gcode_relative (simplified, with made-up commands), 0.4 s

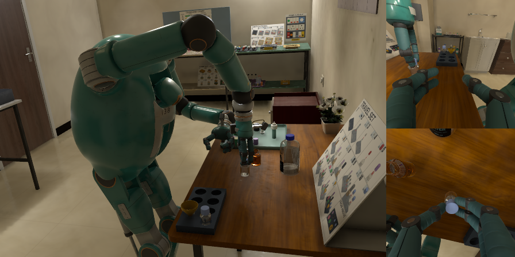R 424 -42 77, -1 -4 -100, 45 -90 3, 13, tips 0 -15 145, 12 16 146, -12 15 146. L 305 40 80, 3 -99 -16, -100 -3 0, 44, tips 0 31 145, 12 -31 147, -12 -30 146. Base. Camera 627 -1092 587, -32 88 -34, 95 31 -8

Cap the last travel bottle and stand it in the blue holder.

T1 G91 G1 X-22.5 Y-6.4 Z14.0 A1.3 B0.8 C39.8 S0.0
T2 G91 G1 X0.0 Y0.0 Z0.0 A-0.1 B0.2 C0.0 S44.8
